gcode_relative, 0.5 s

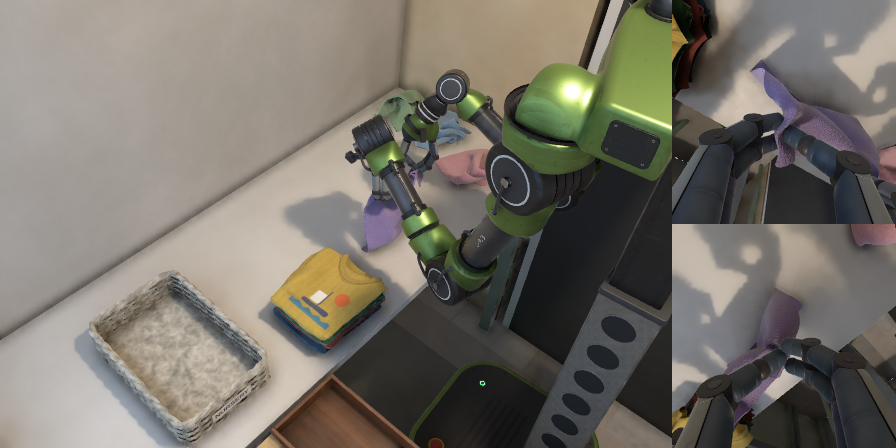R 481 -124 985, -9 6 -99, -73 -68 3, 0, tips 0 -6 142, 12 5 144, -12 7 144. L 489 9 984, -11 -5 -99, 47 -88 -1, 0, tips 0 7 142, 12 -9 144, -12 -8 144. Base. Camera -140 978 2050, 44 -54 -72, -77 -64 1

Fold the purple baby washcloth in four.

T1 G91 G1 X34.5 Y-1.9 Z-30.9 A0.5 B2.6 C0.0 S0.0
T2 G91 G1 X34.3 Y-2.4 Z-31.0 A-0.3 B2.5 C-0.1 S0.0
